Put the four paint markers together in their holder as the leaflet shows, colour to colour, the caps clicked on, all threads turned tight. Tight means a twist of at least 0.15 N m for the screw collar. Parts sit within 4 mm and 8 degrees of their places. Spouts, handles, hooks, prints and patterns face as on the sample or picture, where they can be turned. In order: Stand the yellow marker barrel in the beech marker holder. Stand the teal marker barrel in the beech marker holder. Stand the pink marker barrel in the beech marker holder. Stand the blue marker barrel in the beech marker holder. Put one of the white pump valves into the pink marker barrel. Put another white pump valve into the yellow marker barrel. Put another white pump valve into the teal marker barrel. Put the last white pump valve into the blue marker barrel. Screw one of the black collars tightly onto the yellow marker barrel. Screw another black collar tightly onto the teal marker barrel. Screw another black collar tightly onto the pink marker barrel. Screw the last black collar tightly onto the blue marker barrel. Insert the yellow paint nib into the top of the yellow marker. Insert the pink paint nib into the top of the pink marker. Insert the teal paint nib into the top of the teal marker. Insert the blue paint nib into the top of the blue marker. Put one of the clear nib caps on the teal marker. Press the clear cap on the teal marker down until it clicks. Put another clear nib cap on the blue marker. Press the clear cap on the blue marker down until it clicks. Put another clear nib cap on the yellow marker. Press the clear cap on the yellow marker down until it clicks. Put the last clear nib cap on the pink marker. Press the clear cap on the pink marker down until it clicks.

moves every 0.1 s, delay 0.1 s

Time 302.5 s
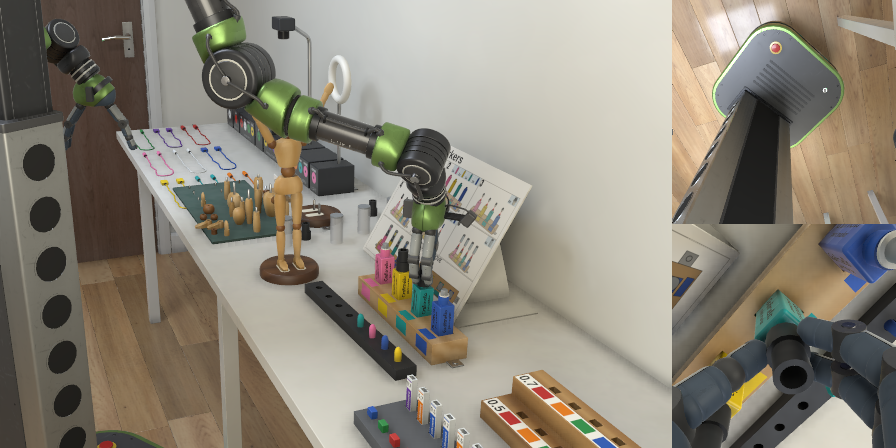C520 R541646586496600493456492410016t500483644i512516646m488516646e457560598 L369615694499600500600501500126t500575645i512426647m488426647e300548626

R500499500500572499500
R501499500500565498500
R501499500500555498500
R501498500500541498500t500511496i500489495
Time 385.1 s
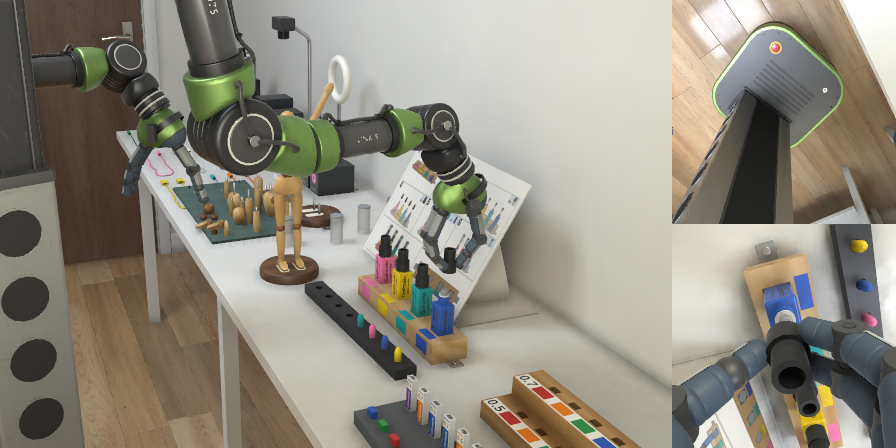C520 R548634567492600497404492474015t500484645i512516646m488516646e464566516 L423615606500600500596500471126t500575645i512426647m488426647e338548560

hold
hold
hold
hold
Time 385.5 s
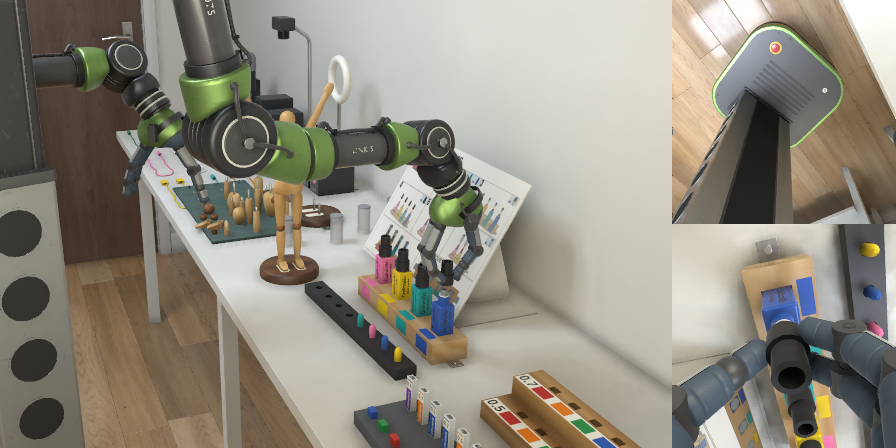C520 R548637567493600498404493473015t500484645i512516646m488516646e464566516 L423615607500600500596500471126t500575645i512426647m488426647e338548560

R499500501
R499502502501500500500
R499503503
R499505503
R499506503501500499500
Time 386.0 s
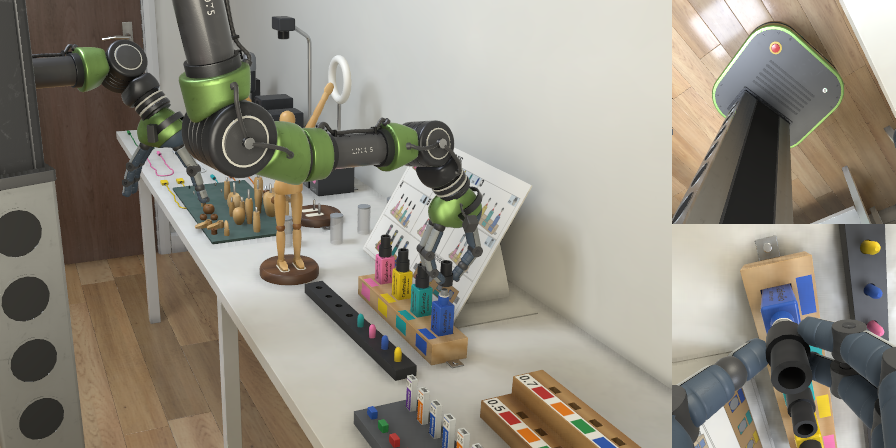C520 R548638567493600499404493473015t500484645i512516646m488516646e464566516 L423615607500600500596500471126t500575645i512426647m488426647e338548560

R499508501
R498510500
R499512499
R499513500
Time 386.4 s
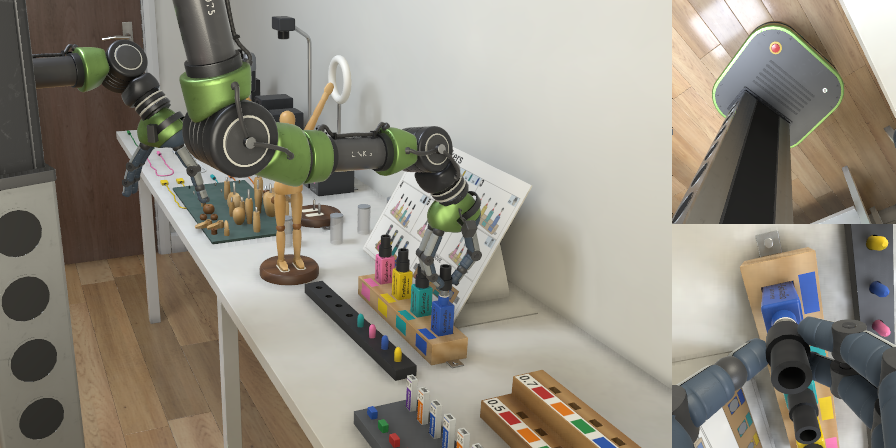C520 R548641568494600499404494473015t500484645i512516646m488516646e464566516 L423615607500600500596500471126t500575645i512426647m488426647e338548560

R499513500
R500511500
R499509499
R500505500
